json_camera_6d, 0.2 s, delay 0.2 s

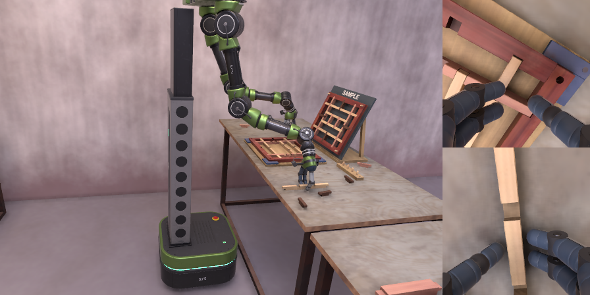R 404 181 1517, -5 94 34, -22 -34 91, 22, tips 0 -20 145, 12 19 146, -12 18 147. L 447 -106 2102, -5 94 34, 80 -17 58, 22, tips 0 20 145, 12 -19 147, -12 -19 147. Base. Camera 677, 5 -94 -34
{"right": {"position": [0.404, 0.181, 1.517], "rotation": [-0.973, 0.032, -0.227, -0.224, -0.344, 0.912], "gripper": 0.022, "thumb": [0.000, -0.020, 0.145], "index": [0.012, 0.019, 0.146], "middle": [-0.012, 0.018, 0.147]}, "left": {"position": [0.447, -0.106, 2.102], "rotation": [-0.605, -0.301, 0.738, 0.795, -0.173, 0.581], "gripper": 0.022, "thumb": [0.000, 0.020, 0.145], "index": [0.012, -0.019, 0.147], "middle": [-0.012, -0.019, 0.147]}, "base": [0.000, 0.000, 0.000]}

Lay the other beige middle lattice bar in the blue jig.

{"right": {"position": [0.403, 0.182, 1.518], "rotation": [-0.973, 0.032, -0.227, -0.224, -0.345, 0.911], "gripper": 0.000, "thumb": [0.000, -0.012, 0.145], "index": [0.012, 0.010, 0.146], "middle": [-0.012, 0.010, 0.147]}, "left": {"position": [0.448, -0.106, 2.102], "rotation": [-0.605, -0.301, 0.738, 0.795, -0.173, 0.581], "gripper": 0.022, "thumb": [0.000, 0.021, 0.146], "index": [0.012, -0.019, 0.147], "middle": [-0.012, -0.019, 0.147]}, "base": [0.000, 0.000, 0.000]}
